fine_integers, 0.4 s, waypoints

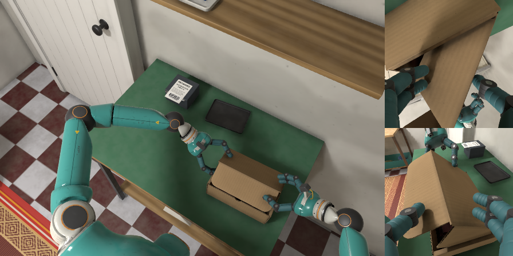R 507 -150 1043, 8 86 -50, 99 -10 -2, 68, tips 0 -43 145, 12 42 147, -12 42 146. L 509 53 977, 12 -81 -57, 89 -17 42, 62, tips 0 42 145, 12 -36 147, -12 -39 146. Base. Camera 68 -138 2007, 41 30 -86, 59 -80 0
50731,-15002,104338,-16768,-15034,-9515,6817,0,-4327,14543,1152,4212,14656,-1152,4187,14633,50884,5309,97686,18495,12356,-5036,6244,0,4217,14545,1151,-3609,14663,-1151,-3864,14623,0,0,0

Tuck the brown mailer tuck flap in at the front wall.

51252,-14335,100569,-14735,-17897,-11018,6848,0,-4361,14496,1152,4246,14658,-1152,4223,14635,50344,8601,99077,18464,12439,-5012,6447,0,4120,14547,1151,-4106,14653,-1151,-4103,14623,-6,4,1
